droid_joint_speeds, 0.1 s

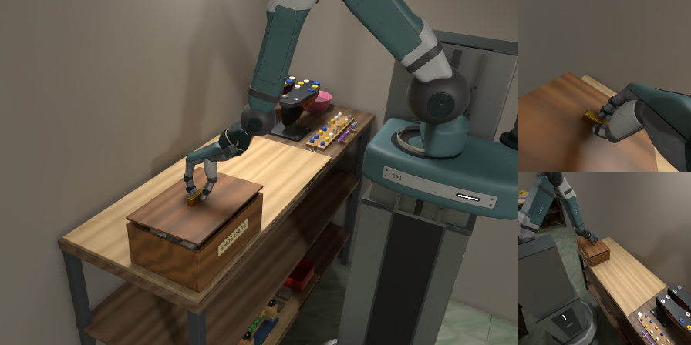R joints 73 38 130 -28 23, 227 -450 162, 25 -1 -97, -1 -100 1, 11, tips 15 32 124, 21 57 126, 5 58 125. Torso joints 770. Base. Camera 1007 111 774, -77 -40 -50, -48 88 4

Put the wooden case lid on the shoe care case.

[0.01, 0.08, -0.05, -0.03, -0.01, 1.00, 0.000, 0.000, 0.000, 0.000, 0.000, 0.000, 0.000, 0.000, 0.000, 0.000, 0.000, 0.000, 0.00]
